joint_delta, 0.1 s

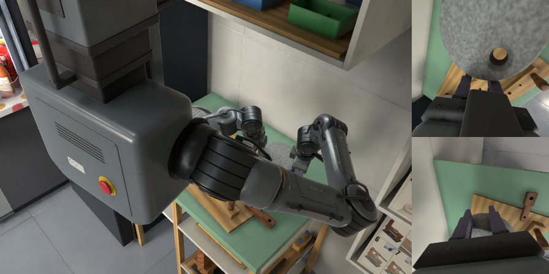R joints 44 43 -52 90 -72 -37 18, 543 -252 188, 30 8 -95, -95 -11 -30, 38. L joints 26 -9 -41 77 -14 -89 -27, 520 -80 187, 29 -1 -96, -95 -13 -29, 39. Torso joints 689. Base. Camera -355 -482 1125, 60 43 -67, 59 -81 1

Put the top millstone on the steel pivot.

R483507514533504506555499 L506479516485472539465499
